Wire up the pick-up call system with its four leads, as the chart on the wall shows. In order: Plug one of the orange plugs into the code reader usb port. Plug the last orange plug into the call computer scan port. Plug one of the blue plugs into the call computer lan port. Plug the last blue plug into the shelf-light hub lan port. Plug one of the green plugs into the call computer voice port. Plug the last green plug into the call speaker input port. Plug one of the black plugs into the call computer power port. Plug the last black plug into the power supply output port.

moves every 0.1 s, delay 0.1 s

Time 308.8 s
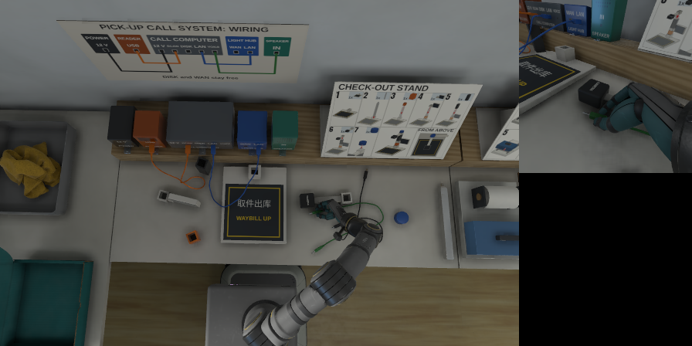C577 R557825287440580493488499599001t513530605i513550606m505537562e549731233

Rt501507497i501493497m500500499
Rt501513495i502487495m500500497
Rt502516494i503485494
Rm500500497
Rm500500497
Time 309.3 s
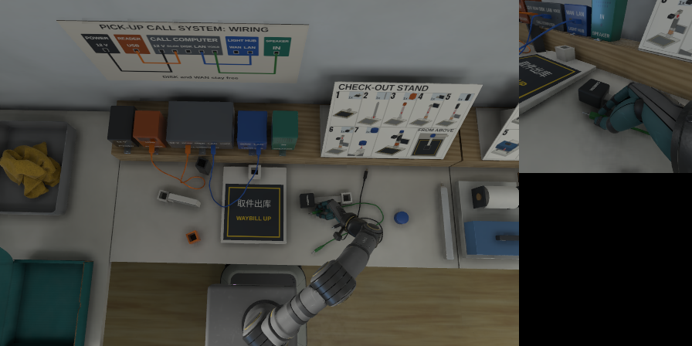C577 R557825287440580493488499599000t513531604i515548605m505537559e549731233

Ri501485494
Rt501510497i499490496m500500497
Rt501506498i499494498
Rm500500498
Rt501508497i501492497m500501498
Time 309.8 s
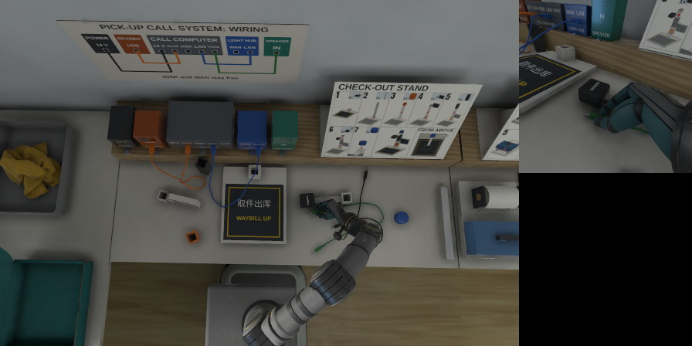C577 R557825287440580493488500599000t513530604i513549605m505537555e549732233

R500498500t502511496i502489496
R502489501500501500500t502512496i502488496m500501498
R505479501500503500500t502511496i502490496
R510474501500509500500t501507498i501494498
R514475501500516501500
R518478501500521502500m500500501
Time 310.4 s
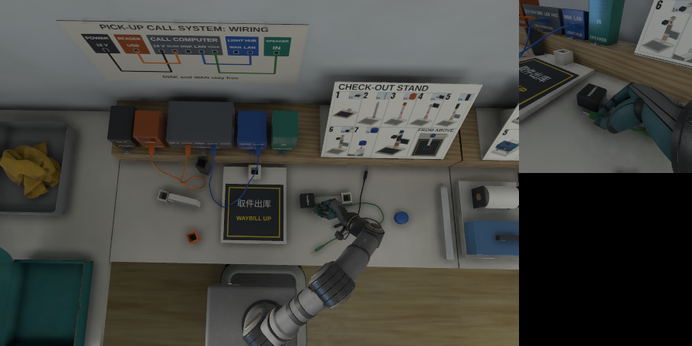C577 R558821287440580495491500600000t513531604i514548605m505538553e547728232

R520480501500523502500e495483483
R520481501500524502500
R520482502500524502500
R520482502500524502500
R520482502501524502500
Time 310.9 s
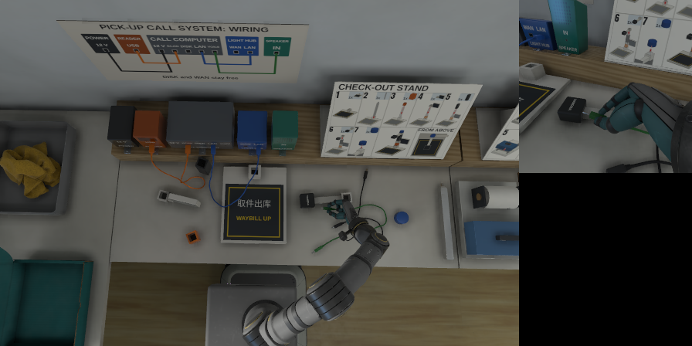C577 R565812288439578514522500598000t513530604i514549605m505538553e545722226

R520482501501524501500
R520483501501524501500
R520483501501524501500
R519482502501524501500
R519482502501524501500
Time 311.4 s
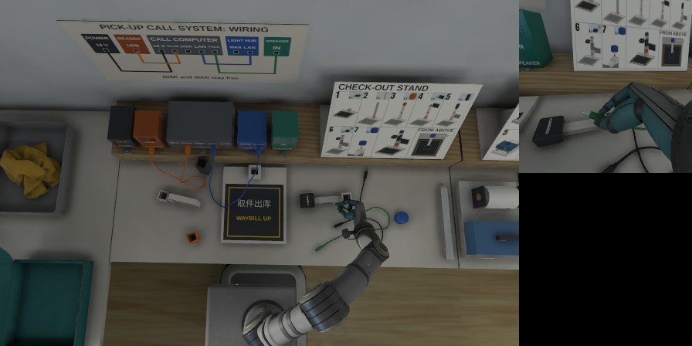C577 R574805289446577534553500585000t513530604i514549605m505538553e540716221

R519482502501524501500
R519482502501524501500
R519482502501524501500
R518482503501524501500
R518481503502524501500
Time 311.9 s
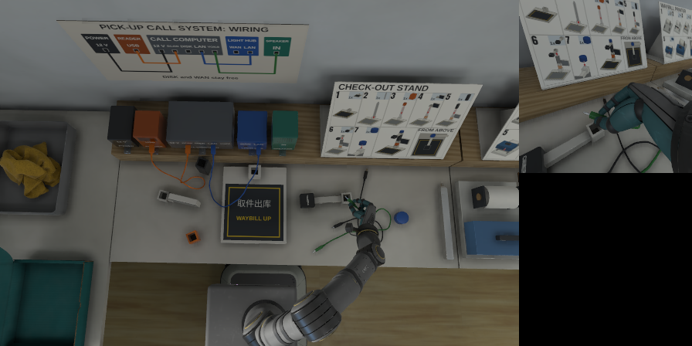C577 R582798291459575552578500562000t513530604i514549605m505538553e534711217

R516480503502524501500
R516480502502524501500
R515479502501524500500
R514478502501524500500
R514476503501524500500
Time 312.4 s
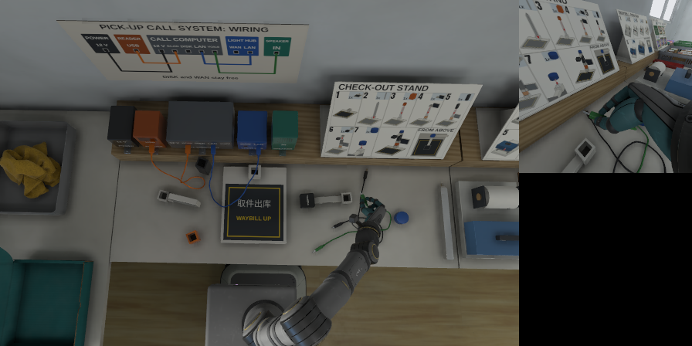C577 R590790292478573565594500533000t513530604i514549605m505538553e528708214

R514471503502523500500i501492497
R516460504503520501500
R518448505504517501500
R518437505505515500500t501509497i501491497
R515432505505515499500t501507498i501494498
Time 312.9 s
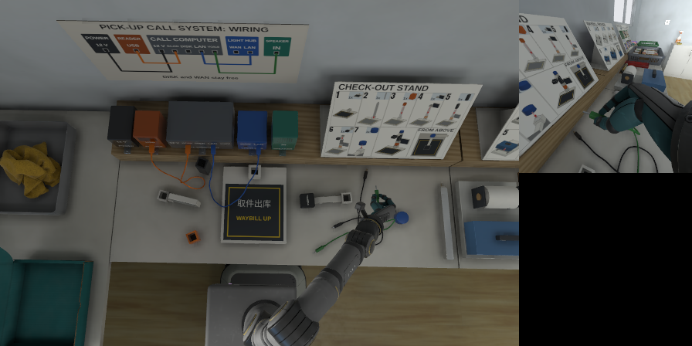C577 R596776293498571571600500503000t513530604i513548605m505538553e522705212

R511430505505514499500t501508498i501493498
R509430505505514499500t501507498
R509430505506514499500
R508430505506514499500t501509497i501490496
R508430505505514499500t501510497i502489496m500500499
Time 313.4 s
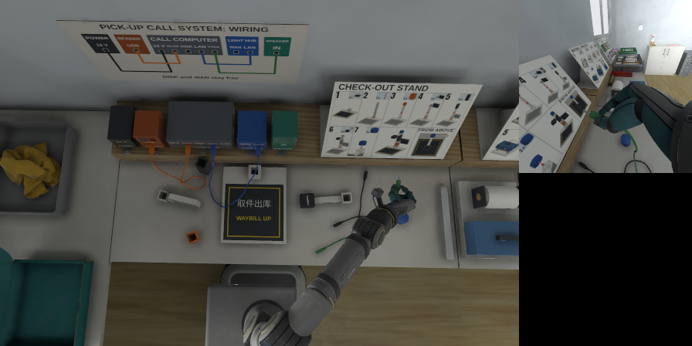C577 R602749295513566574599500483000t513531604i513549605m505538553e518704207

R507431506505514498500t501512496i502488495
R507431506505514498500t502514495i503486495
R507431506505515498500t502515494i503485494
R508431506505514498500
R508434505505514498500
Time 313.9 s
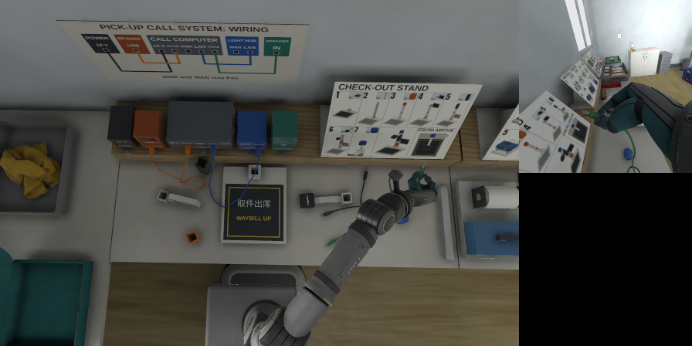C577 R605720297529560575593500464000t513531604i515548605m505538553e518704210

R507442505504512497500
R505452504503510498500
R503468503502506498500
hold
R501494501501501499500
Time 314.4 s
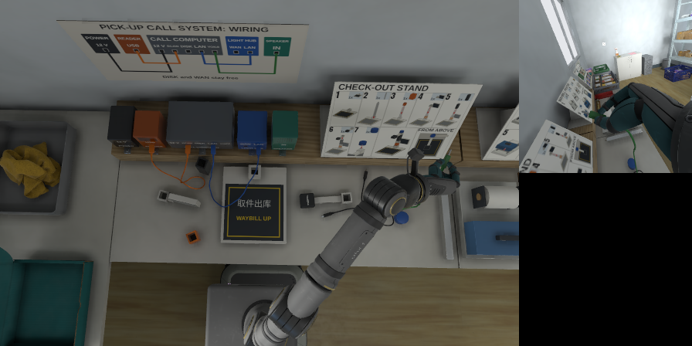C577 R608698299542555572586500449000t513531604i516548605m505538553e523709221

Rt502510497i499489496
Rt502506499i499493498
hold
Ri501494498m500500501
Rt501507498
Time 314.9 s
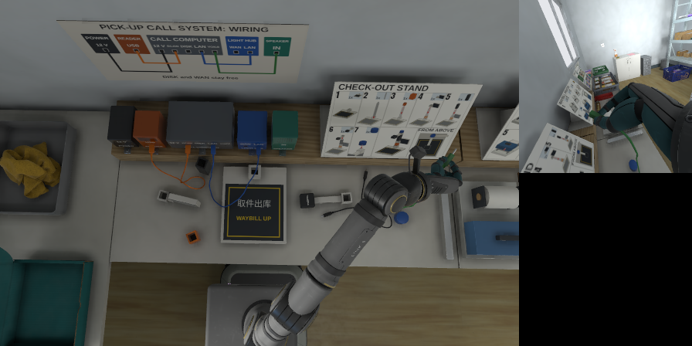C577 R608696299543555572586500449000t514530605i513549606m505538552e523709222

hold
hold
hold
hold
hold
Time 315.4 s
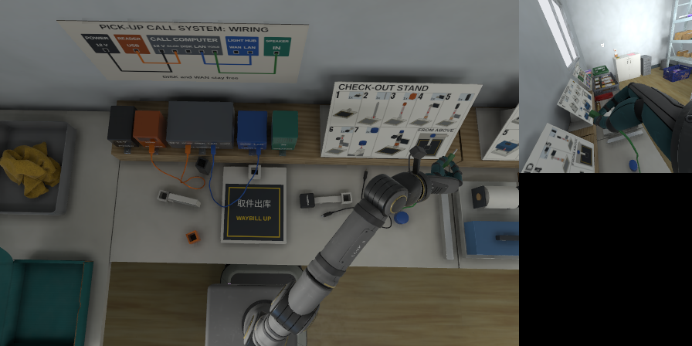C577 R608696299543554572586500449000t514530605i513549605m505538553e523709222

hold
hold
hold
R505493498506502496500
R511486495512503493500
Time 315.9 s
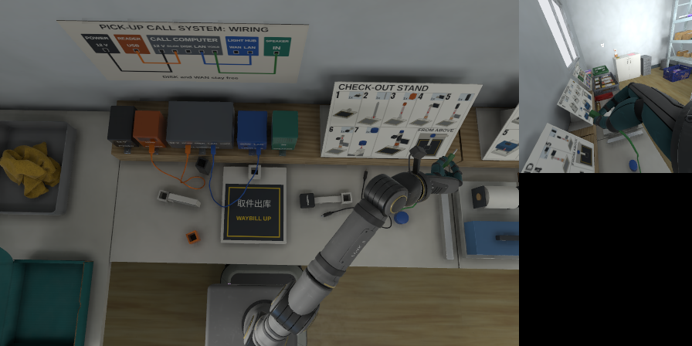C577 R608696299543554572586500449000t514530605i513549605m505538553e523709222

R515480493517505490500
R517478492518505489500
R517478493518505488500t499506498i501493498
R516480494516505488500
R511486496512504491500
